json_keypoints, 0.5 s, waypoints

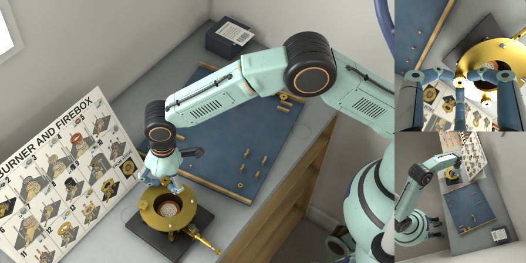R 468 377 99, 0 0 -100, -29 96 0, 27, tips 0 -22 132, 18 11 132, -19 11 132. Base. Camera -48 901 1229, 39 -49 -78, -79 -61 0
{"arm": {"points": [468.6, 376.5, 218.8, 474.9, 354.3, 98.7, 461.2, 399.5, 98.9], "thumb": [0.0, -21.8, 132.3], "index": [18.4, 10.9, 132.1], "middle": [-18.9, 10.7, 132.4]}, "base": [0.0, 0.0, 0.000]}

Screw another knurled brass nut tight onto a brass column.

{"arm": {"points": [468.5, 376.1, 218.4, 491.5, 374.4, 98.3, 444.5, 379.2, 98.5], "thumb": [0.0, -21.8, 132.4], "index": [18.1, 10.4, 132.1], "middle": [-19.0, 10.7, 132.3]}}
